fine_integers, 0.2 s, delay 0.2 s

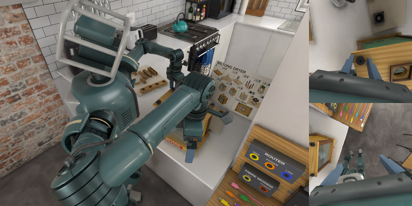R 357 -207 439, 0 0 -100, 0 -100 0, 110. L 316 326 256, 0 0 -100, 56 -83 0, 39. Base. Camera 291 -570 899, -8 76 -65, 100 10 0
35721,-20703,43878,-31408,-1,-7,11000,31563,32578,25553,30009,9273,-12,3900,0,0,0

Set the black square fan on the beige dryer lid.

35723,-20704,43876,-31407,0,-4,11000,32208,33594,27453,29535,10685,-11,7400,-23,12,-1
